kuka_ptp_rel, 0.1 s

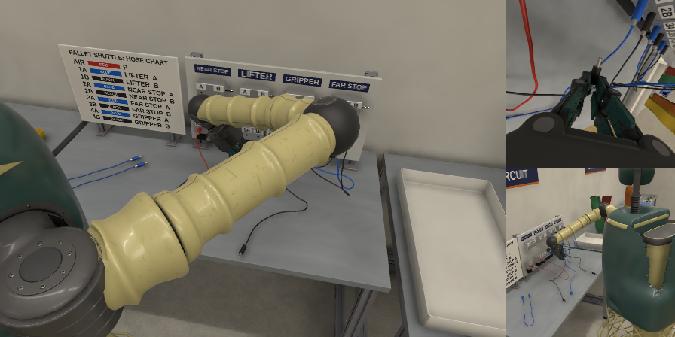R joints 95 16 68 99 -112 -98 57, 754 -15 910, 32 -52 -79, 35 -71 61, 13. Torso joints 693. Base. Camera 3 -553 1665, 63 43 -65, 59 -81 3

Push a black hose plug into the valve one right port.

PTP_REL {A1 -0.18, A2 -1.17, A3 0.10, A4 -2.90, A5 0.06, A6 0.60, A7 -1.65}
GRIP(0.0)
